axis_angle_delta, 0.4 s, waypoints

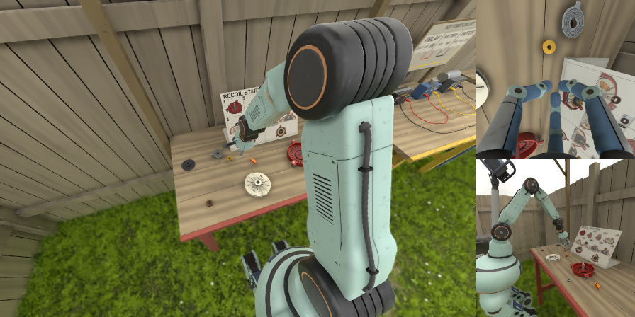R 520 15 898, 40 1 -92, 84 -39 36, 13, tips 0 -15 147, 12 7 147, -13 7 147. Base. Camera 44 187 1492, 56 -19 -81, -32 -95 0

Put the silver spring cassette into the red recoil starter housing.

position: 0.0 0.0 0.0; rotation: 0.34 0.36 -0.87 0.1; gripper: 0.0; thumb: 0.0 0.8 0.0; index: -0.8 -0.5 0.0; middle: 0.8 -0.4 0.0
